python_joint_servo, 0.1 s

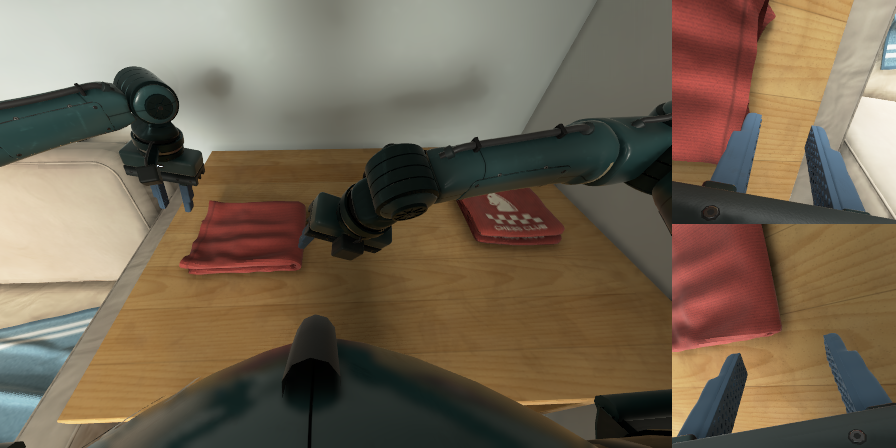R joints 94 34 -94 130 68 -66 107, 374 -2 98, 32 39 -86, -2 -91 -42, 60. L joints 96 46 -95 91 84 -99 -137, 505 290 96, 0 25 -97, 3 97 25, 35. Torso joints 257. Base. Head -4 47. Camera 109 -5 435, 68 -5 -73, -7 -100 0
right.servo_j([1.633, 0.586, -1.647, 2.263, 1.183, -1.145, 1.871])
right.gripper.move(0.060)
left.servo_j([1.667, 0.799, -1.660, 1.593, 1.460, -1.725, -2.398])
left.gripper.move(0.035)
torso.move(0.257)
base.move(0.000, 0.000, 0.000)
head.move(-0.068, 0.818)

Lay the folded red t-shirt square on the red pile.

right.servo_j([1.610, 0.576, -1.644, 2.218, 1.201, -1.107, 1.835])
right.gripper.move(0.065)
left.servo_j([1.677, 0.657, -1.684, 1.536, 1.449, -1.760, -2.320])
left.gripper.move(0.046)
torso.move(0.260)
